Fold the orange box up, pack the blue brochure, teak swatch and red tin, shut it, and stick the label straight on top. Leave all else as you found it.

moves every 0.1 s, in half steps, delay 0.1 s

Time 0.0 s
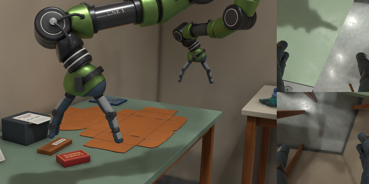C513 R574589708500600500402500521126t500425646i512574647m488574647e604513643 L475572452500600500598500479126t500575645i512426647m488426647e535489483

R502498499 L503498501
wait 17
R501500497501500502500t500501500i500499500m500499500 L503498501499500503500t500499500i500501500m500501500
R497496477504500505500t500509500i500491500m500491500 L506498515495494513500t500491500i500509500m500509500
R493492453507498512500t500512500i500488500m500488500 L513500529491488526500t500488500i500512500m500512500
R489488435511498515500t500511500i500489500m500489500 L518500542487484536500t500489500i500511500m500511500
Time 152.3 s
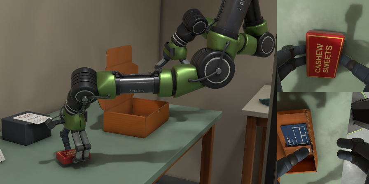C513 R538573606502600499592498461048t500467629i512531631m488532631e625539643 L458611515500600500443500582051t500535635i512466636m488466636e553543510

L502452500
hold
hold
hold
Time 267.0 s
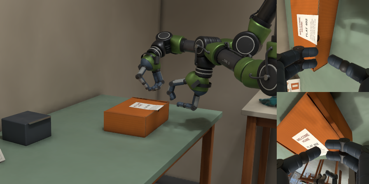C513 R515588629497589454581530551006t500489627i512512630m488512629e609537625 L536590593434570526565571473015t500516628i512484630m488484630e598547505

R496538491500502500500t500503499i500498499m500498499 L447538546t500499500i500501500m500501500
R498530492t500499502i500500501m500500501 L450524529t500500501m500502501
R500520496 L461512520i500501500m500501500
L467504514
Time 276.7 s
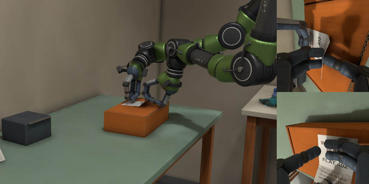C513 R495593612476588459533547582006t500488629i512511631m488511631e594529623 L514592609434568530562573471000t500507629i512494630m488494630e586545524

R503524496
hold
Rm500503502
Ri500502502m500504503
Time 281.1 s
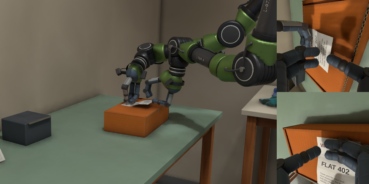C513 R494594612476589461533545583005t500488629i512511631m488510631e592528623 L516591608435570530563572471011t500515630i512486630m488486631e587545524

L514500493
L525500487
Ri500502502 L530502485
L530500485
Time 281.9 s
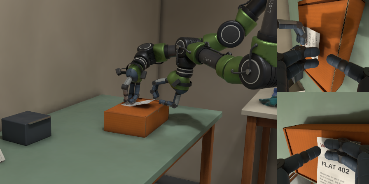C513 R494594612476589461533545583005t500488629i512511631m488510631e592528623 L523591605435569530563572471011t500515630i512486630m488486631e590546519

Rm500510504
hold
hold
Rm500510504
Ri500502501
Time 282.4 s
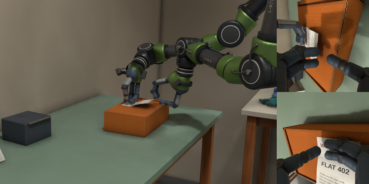C513 R494594612476589461533545583005t500488629i512511631m488510631e592528623 L523591605435569530563572471011t500515630i512486630m488486631e590546519

L502500499
hold
hold
hold
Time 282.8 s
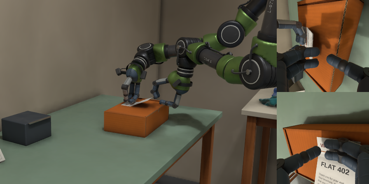C513 R494594612476589461533545583005t500488629i512511631m488510631e592528623 L523591605435570530563572471011t500515630i512486630m488486631e590546519

hold
hold
L523494484
R505516497 L547488468
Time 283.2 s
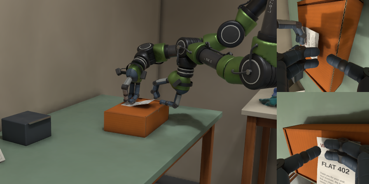C513 R494594612476589461533545583005t500488629i512511631m488510631e592528623 L523591605435570530563572471011t500515630i512486630m488486631e590546519

R506500495 L564474437
R508484489 L565460411
R526474476 L556448389
R544470462i500500499 L547440378
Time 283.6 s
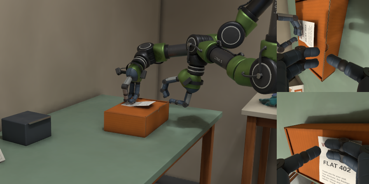C513 R494593611476589460533546583009t500488629i512512632m488515633e593528623 L532586595435570530563572471011t500515630i512486630m488486631e596547509

R553484458i500499499m500498499 L539440380
R548506462m500493497 L531446393
R530528476i500499500m500492496 L521464427
R514536488
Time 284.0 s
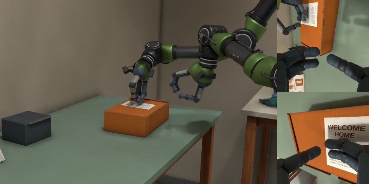C513 R502592605476588460533547582008t500488629i512511631m488515633e602535619 L538577576435570530563572471011t500515630i512486630m488486631e605545493

R503528496 L503494487
R502514499
R502498499
R507482496m500502502
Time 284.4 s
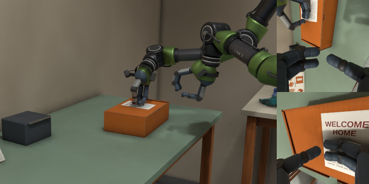C513 R502595604476588460533547582004t500488629i512509630m488509629e603535619 L539576573435570530563572471011t500515630i512486630m488486631e607544490

R525470487m500503503
R546466479m500502501
R554486478m500501500
R547508481m500500499
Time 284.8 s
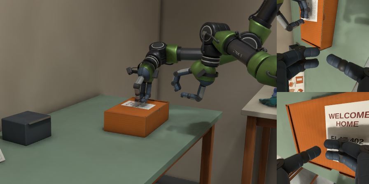C513 R506591602476588459533547582006t500488629i512510631m488511631e607538617 L539576573435570530563572471011t500515630i512486630m488486631e607544490

R530528487
R515534495
R505528497
R502512499
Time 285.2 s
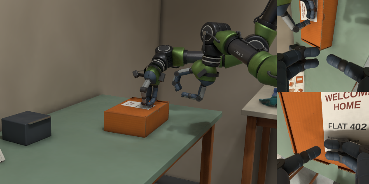C513 R511595600476588459533547582005t500488629i512510631m488510630e613540615 L539576573435570530563572471011t500515630i512486630m488486631e607544490

R502494499m500501501
R503478501m500502502
R506460513
R511450521
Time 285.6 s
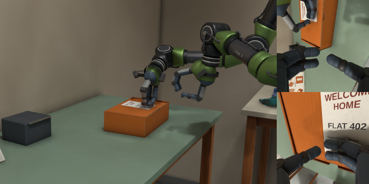C513 R511593600476588459533547582005t500488629i512510631m488511630e613540615 L539576573435570530563572471011t500515630i512486630m488486631e607544490

R513460521
hold
hold
hold
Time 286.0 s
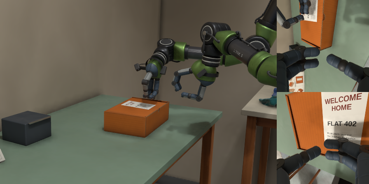C513 R512588603476588459533547582006t500488629i512510631m488511631e614541616 L539576573435570530563572471011t500515630i512486630m488486631e607544490

hold
R507474510t500496500i500504500m500504500 L508486476t500504500i500496500m500496500
R517446521t500487500i500513500m500512500 L517472449t500513500i500487500m500487500
R542426539t500480500i500519500m500519500 L527454415t500517500i500483500m500483500
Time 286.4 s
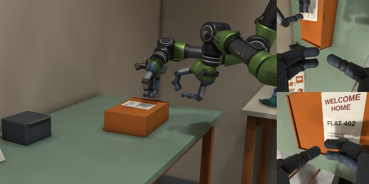C513 R513586604476588459533547582009t500486629i512512631m488513631e614541616 L539575572435570530563572471015t500517630i512485630m488485631e608544489

R568424555i500517500m500517500 L532446399
R589432572 L530452411
R603444581 L521466438
R610452586 L511482468
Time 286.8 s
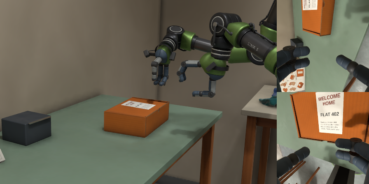C513 R523574613475588459533547582045t500468630i512530631m488530631e620543617 L544567557435570530563572471045t500532630i512470631m488470631e617540480

R611458588 L504492487
R606462583
R597466574
R570476550
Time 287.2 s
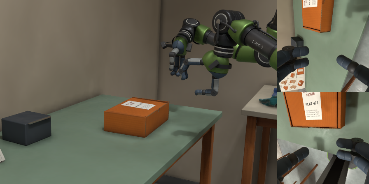C513 R540567627475588459533547582046t500468630i512531631m488531631e629545617 L544566555435570530563572471046t500532630i512469631m488469631e620539477

hold
hold
hold
hold
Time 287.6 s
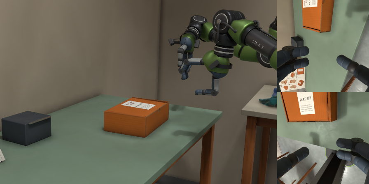C513 R547565632475588459533547582046t500468630i512531631m488531631e632545617 L545566555435570530563572471046t500532630i512469631m488469631e620539477

hold
hold
hold
hold
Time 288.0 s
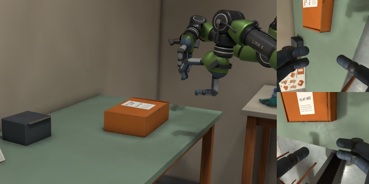C513 R547565632476588459533547582046t500468630i512531631m488531631e632545618 L544566555435570530563572471046t500532630i512469631m488469631e620539477

R502498499
hold
hold
hold
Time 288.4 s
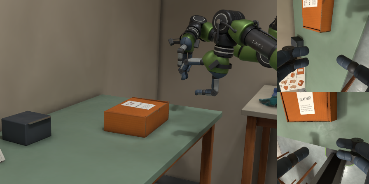C513 R547565632476588459533547582046t500468630i512531631m488531631e632545618 L544566555435570530563572471046t500532630i512469631m488469631e620539477

done
